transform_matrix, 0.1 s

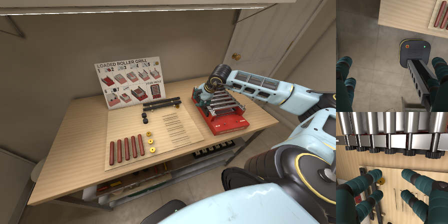R 473 -429 147, 42 -11 -90, -87 23 -43, 27, tips 19 -22 131, 19 22 131, -19 22 131, -19 -22 131. L 350 339 387, 0 0 -100, 0 -100 0, 112, tips 19 66 131, 19 -66 131, -19 -66 131, -19 66 131. Base. Head -28 46. Camera 123 -39 559, 61 -33 -72, -48 -88 0
right matrix: -0.254 -0.871 0.421 0.473 -0.967 0.230 -0.107 -0.429 -0.004 -0.435 -0.901 0.147; gripper: 0.027; thumb: 0.019 -0.022 0.131; index: 0.019 0.022 0.131; middle: -0.019 0.022 0.131; ring: -0.019 -0.022 0.131
left matrix: 1.000 0.000 -0.001 0.350 0.000 -1.000 0.000 0.339 -0.001 0.000 -1.000 0.387; gripper: 0.112; thumb: 0.019 0.066 0.131; index: 0.019 -0.066 0.131; middle: -0.019 -0.066 0.131; ring: -0.019 0.066 0.131
base: 0.000 0.000 0.000
head: -0.495 0.799

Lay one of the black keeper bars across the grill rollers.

right matrix: -0.252 -0.867 0.430 0.490 -0.968 0.230 -0.102 -0.408 -0.010 -0.442 -0.897 0.115; thumb: 0.019 -0.021 0.131
left matrix: 1.000 0.000 -0.002 0.350 0.000 -1.000 -0.001 0.339 -0.002 0.001 -1.000 0.388
